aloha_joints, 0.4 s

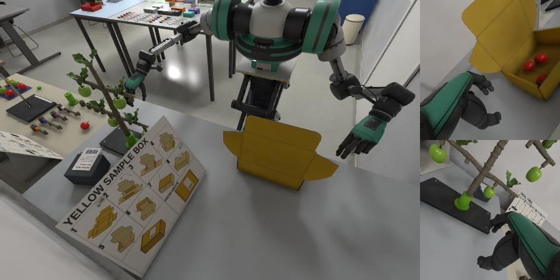R joints -30 61 35 109 56 -42 14, 462 -512 892, 24 -4 -97, 96 -14 24, 63, tips 15 8 124, 24 86 125, 6 85 125, -10 40 66, -21 39 60. L joints -2 31 38 118 65 -83 -31, 424 416 927, 20 -8 -98, -91 37 -21, 47, tips 15 -16 124, 24 -78 125, 6 -78 125, -9 -40 66, -21 -39 60. Torso joints 253. Base. Camera 1000 220 1497, -57 -34 -75, -45 89 -6
[-0.041, 0.545, 0.665, 2.055, 1.140, -1.445, -0.537, 0.49, 0.015, -0.016, 0.124, 0.024, -0.078, 0.125, 0.006, -0.078, 0.125, -0.009, -0.040, 0.066, -0.021, -0.039, 0.060, -0.529, 1.056, 0.613, 1.900, 0.972, -0.740, 0.241, 0.66, 0.015, 0.008, 0.124, 0.024, 0.086, 0.125, 0.006, 0.085, 0.125, -0.010, 0.040, 0.066, -0.021, 0.039, 0.060, 0.253, 0.000, 0.000, 0.000]

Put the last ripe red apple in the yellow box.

[-0.041, 0.545, 0.664, 2.056, 1.138, -1.445, -0.536, 0.49, 0.015, -0.016, 0.124, 0.024, -0.078, 0.125, 0.006, -0.078, 0.125, -0.009, -0.040, 0.066, -0.021, -0.039, 0.060, -0.529, 1.057, 0.614, 1.899, 0.974, -0.739, 0.239, 0.65, 0.015, 0.008, 0.124, 0.024, 0.086, 0.125, 0.006, 0.086, 0.125, -0.010, 0.040, 0.066, -0.022, 0.040, 0.059, 0.253, 0.007, -0.092, -0.002]
